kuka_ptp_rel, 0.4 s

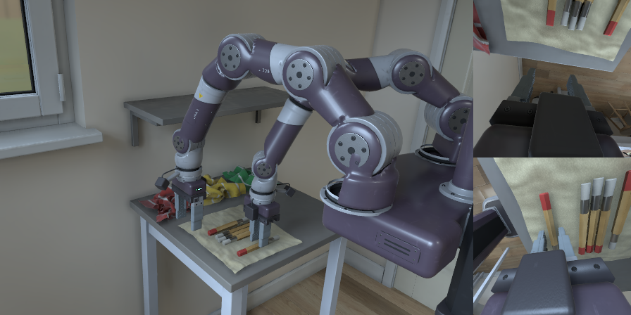R joints -43 53 34 68 -1 25 -44, 379 106 810, 0 0 -100, 100 -4 0, 26. L joints 10 47 27 77 0 29 -102, 494 264 872, 0 0 -100, -100 5 0, 66. Torso joints 773. Base. Camera -284 803 1407, 70 -63 -35, -66 -75 5

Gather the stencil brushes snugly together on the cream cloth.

R: PTP_REL {A1 4.40, A2 -1.35, A3 -0.80, A4 0.34, A5 0.27, A6 1.77, A7 -4.63}
R: GRIP(50.3)
L: PTP_REL {A1 -0.01, A2 0.08, A3 -0.04, A4 -0.08, A5 0.00, A6 0.07, A7 0.01}
